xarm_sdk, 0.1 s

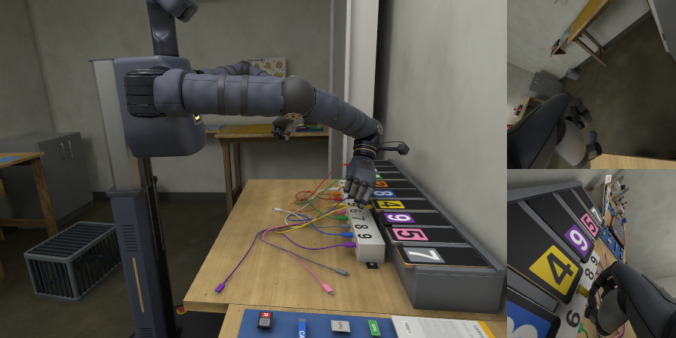R 570 -145 78, -25 3 -97, -13 -99 1, 0, tips 16 40 106, 19 53 110, 7 46 63, -10 43 56, -22 42 51. L 387 412 148, -18 -7 -98, 34 -94 0, 7, tips 18 -32 107, 18 -62 108, 7 -44 74, -10 -40 66, -21 -39 59. Base. Camera 350 -966 432, -7 96 -28, 100 6 -5
right.set_servo_cartesian([569.9, -145.5, 78.2, 179.6, 14.8, -7.8])
right.set_gripper_position(0)
right.move_thumb(16.4, 39.8, 106.5)
right.move_index(18.7, 53.0, 109.7)
right.move_middle(6.8, 45.6, 62.7)
right.move_ring(-9.9, 43.4, 55.8)
right.move_little(-21.8, 41.8, 50.7)
left.set_servo_cartesian([386.9, 411.9, 148.3, 179.9, 11.3, 20.0])
left.set_gripper_position(58)
left.move_thumb(17.5, -31.5, 106.5)
left.move_index(17.8, -62.4, 107.9)
left.move_middle(6.5, -43.7, 73.8)
left.move_ring(-9.8, -40.2, 66.2)
left.move_little(-21.1, -39.1, 59.1)
base.move(0.0, 0.0, 0.0)

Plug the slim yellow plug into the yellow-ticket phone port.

right.set_servo_cartesian([581.7, -148.3, 78.1, 179.6, 14.3, -7.9])
right.set_gripper_position(4)
right.move_thumb(22.7, 64.9, 85.3)
right.move_index(25.8, 26.6, 85.1)
right.move_middle(6.8, 45.6, 62.8)
right.move_ring(-10.2, 43.4, 54.9)
right.move_little(-21.6, 42.0, 50.4)
left.set_servo_cartesian([389.1, 411.7, 147.5, 180.0, 11.4, 20.0])
left.set_gripper_position(56)
left.move_thumb(17.3, -31.3, 106.8)
left.move_index(17.4, -62.7, 107.9)
left.move_middle(6.5, -43.7, 74.0)
left.move_ring(-9.9, -40.4, 65.6)
left.move_little(-21.4, -39.4, 58.4)
base.move(0.1, 0.0, 0.0)
